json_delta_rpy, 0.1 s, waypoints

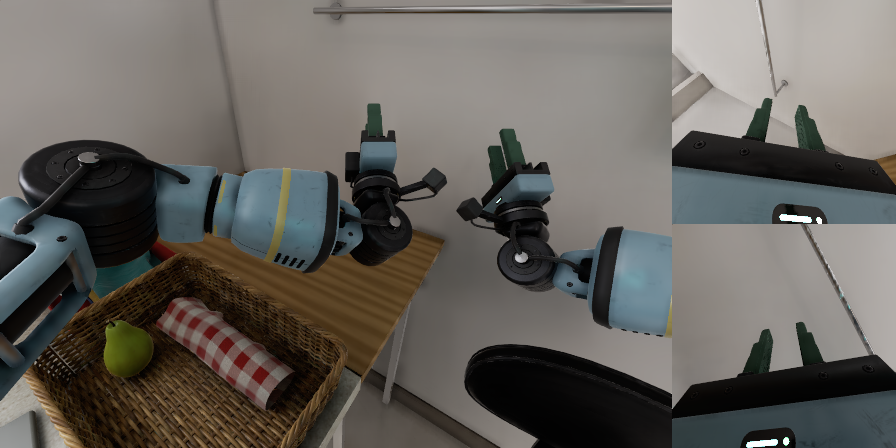R 698 -176 1213, 84 13 53, -52 -7 85, 33. L 675 42 1248, 87 13 48, 47 6 -88, 32. Base. Head 10 35. Camera 168 15 1392, 81 14 -57, 17 -99 0

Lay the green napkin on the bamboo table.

{"right": {"position": {"x": -0.5, "y": -0.1, "z": 0.2}}, "left": {"position": {"x": 0.0, "y": 1.1, "z": 0.4}, "rotation": {"roll": 0.2, "pitch": 0.7, "yaw": -0.5}}, "base": {"forward": -4.1, "left": -9.8, "turn_left": -6.8}, "head": {"pan": -0.1, "tilt": -0.2}}
